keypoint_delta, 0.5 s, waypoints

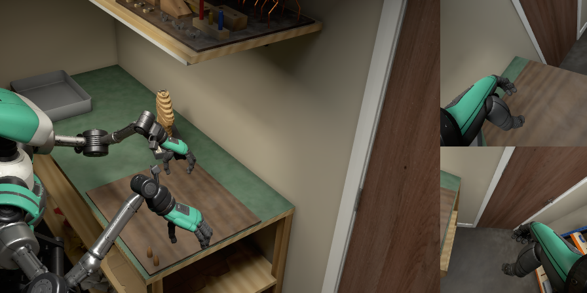R -54 970 995, 1 100 0, 100 -1 5, 61, tips 15 9 124, 21 85 126, 4 85 125, -12 86 122, -28 88 109. L -111 1061 1424, 1 100 0, -98 1 -20, 56, tips 15 -11 124, 24 -82 125, 6 -82 125, -10 -40 66, -22 -40 59. Base. Camera 1248, 2 56 83, 100 -3 0

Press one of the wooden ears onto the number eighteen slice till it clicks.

R500500500495500500504500500t500499500i500500500m500500500r500500500l500500500 L451571323493499506504500495t500501500i500500500m500500500r500500499l500500500 B500500500
